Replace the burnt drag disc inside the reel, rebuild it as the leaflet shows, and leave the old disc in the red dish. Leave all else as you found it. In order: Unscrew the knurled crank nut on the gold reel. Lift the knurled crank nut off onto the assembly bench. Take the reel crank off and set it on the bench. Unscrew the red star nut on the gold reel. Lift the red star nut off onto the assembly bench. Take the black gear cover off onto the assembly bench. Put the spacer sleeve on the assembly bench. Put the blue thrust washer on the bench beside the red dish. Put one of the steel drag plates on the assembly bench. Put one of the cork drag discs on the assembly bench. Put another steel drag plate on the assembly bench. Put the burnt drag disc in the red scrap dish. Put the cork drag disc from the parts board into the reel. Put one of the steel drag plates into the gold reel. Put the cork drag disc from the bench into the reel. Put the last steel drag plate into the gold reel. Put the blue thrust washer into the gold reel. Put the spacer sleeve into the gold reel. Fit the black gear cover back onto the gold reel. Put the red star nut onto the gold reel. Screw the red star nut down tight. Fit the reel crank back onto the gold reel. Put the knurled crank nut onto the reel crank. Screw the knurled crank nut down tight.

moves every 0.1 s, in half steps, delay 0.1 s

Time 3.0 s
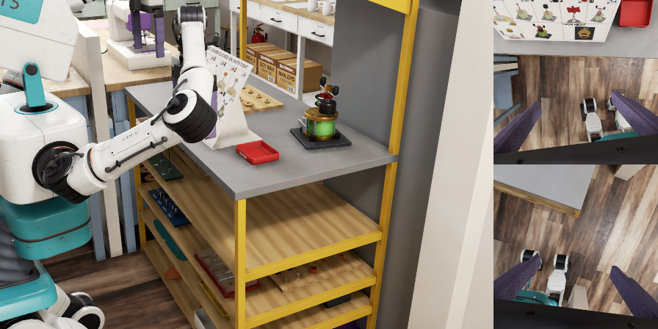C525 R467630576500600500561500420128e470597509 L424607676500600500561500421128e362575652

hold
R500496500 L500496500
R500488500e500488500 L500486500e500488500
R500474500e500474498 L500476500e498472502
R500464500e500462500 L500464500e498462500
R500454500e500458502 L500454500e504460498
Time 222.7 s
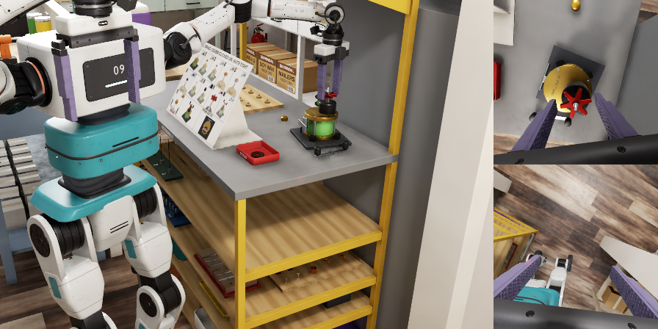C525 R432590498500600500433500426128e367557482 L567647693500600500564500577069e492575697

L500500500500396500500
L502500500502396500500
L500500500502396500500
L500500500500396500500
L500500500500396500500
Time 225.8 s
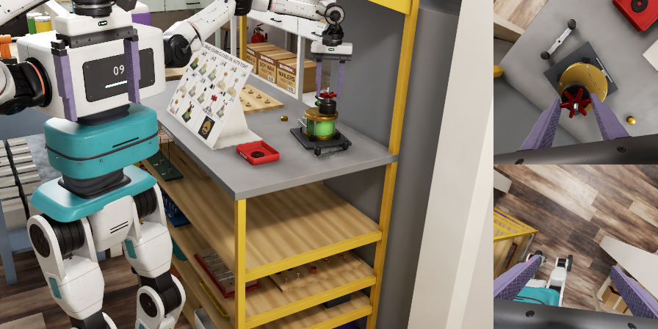C525 R432590498500600500433500426128e367557482 L567647693500600500404500529055e493569693

L500500500500602500500
L500500500500602500500
L500500500500602500500
L500500500500602500500
L500500500500602500500
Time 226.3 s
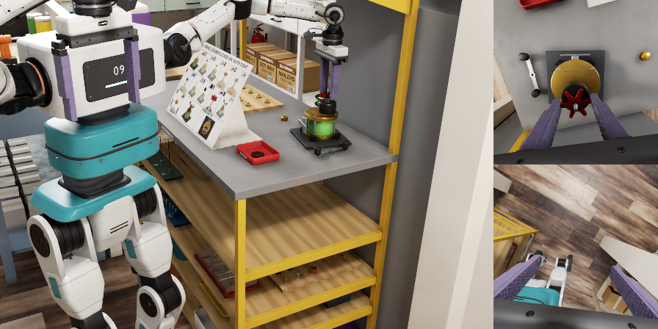C525 R432590498500600500433500426128e367557482 L567647693500600500472500596055e492572696

L500500500500602500500
L500500500500602500500
L500500500500602500500
L500500500500602500500
L500500500500602500500
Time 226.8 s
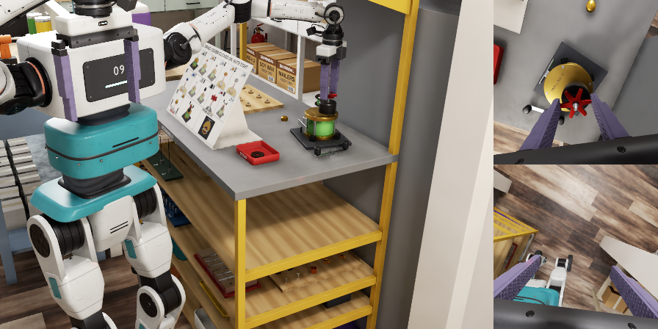C525 R432590498500600500433500426128e367557482 L567647693500600500572500570055e492576697

L500500500500602500500
L500500500500598500500
L500500500500580500500
L500500500500560500500
L500500500500552500500
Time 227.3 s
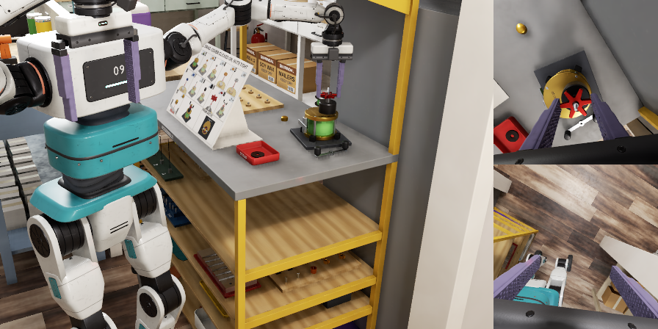C525 R432590498500600500433500426128e367557482 L567647693500600500600500491055e492578698

L500500500500550500500
L500500500500530500500
hold
hold
L500500498500506500514
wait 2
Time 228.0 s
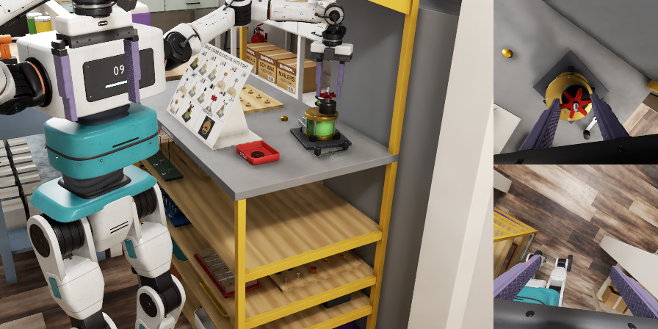C525 R432590498500600500433500426128e367557482 L567647693500600500594500465055e492578698

hold
hold
hold
L500496502
L500480502
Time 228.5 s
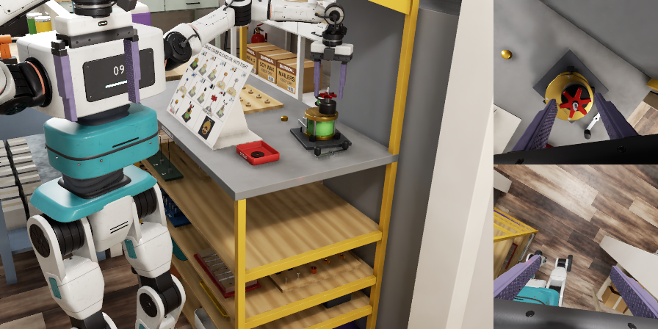C525 R432590498500600500433500426128e367557482 L567647693500600500593500463069e492578698

L498460500
L498452500
L500452500e500500498
L500460500
L500474494500500500465
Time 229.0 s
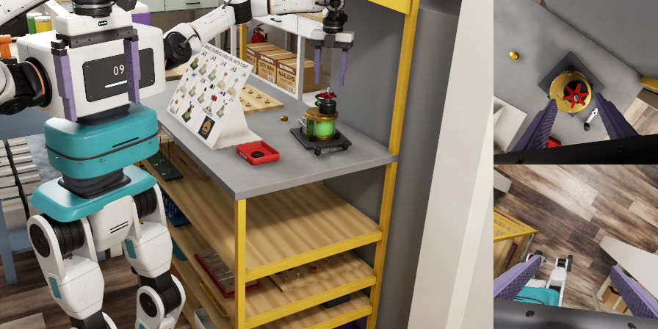C525 R432590498500600500433500426128e367557482 L567636693500600500593500463069e492577697

L500486462500508500500
L501496424500518500500
L501508406500528500500
L501520404500534500500
L503544422500536500500
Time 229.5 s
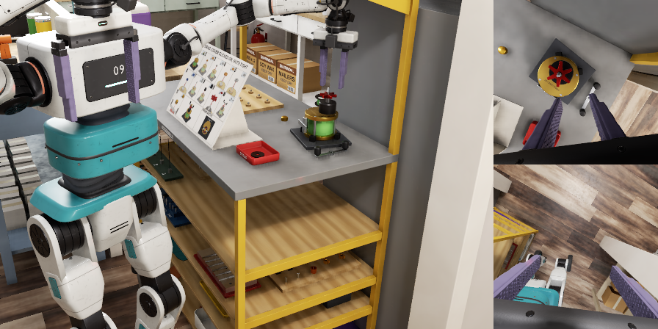C525 R432590497500600500433500426128e367557482 L567634676500600501586500448039e494577696

L503570440498534500500
L502588458498534500500
L500596470498536500500
L500596476498536500500
L502592478498534500500
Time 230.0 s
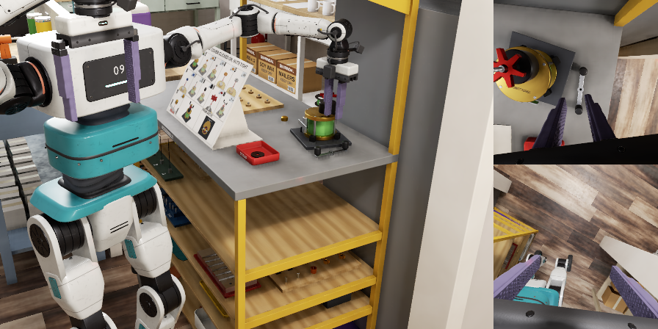C525 R432590498500600500433500426128e367557482 L567656663500600500563500422034e499586694

L502574484500528500500
L500550490500522500500
L500524494500512500500
hold
hold
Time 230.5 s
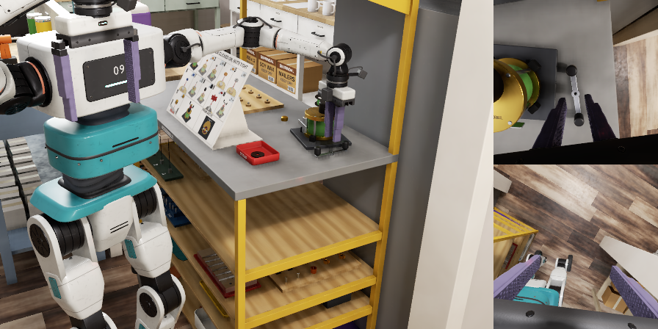C525 R432590498500600500433500426128e367557482 L567671660500600500546500411034e501595693

hold
hold
L500520502
L500540502500502500500
L500550502
L500550500
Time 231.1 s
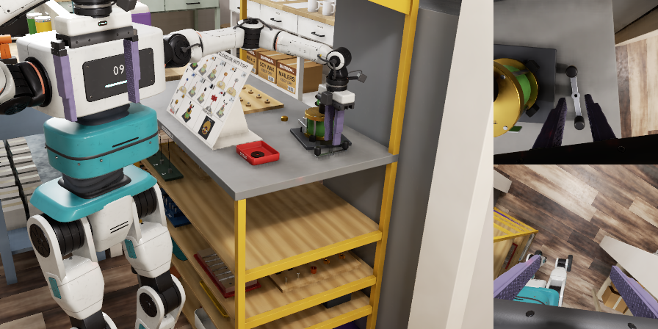C525 R432590498500600500433500426128e367557482 L567677660500600500545500411034e501598692

L498540500
L500526500500500498500
hold
L500502500
hold
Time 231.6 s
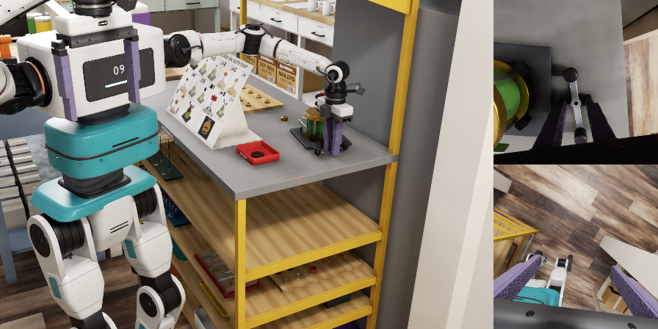C525 R432590498500600500433500426128e367557482 L567684660500600500545500411034e501600692

L500500500500500500466
hold
hold
hold
hold
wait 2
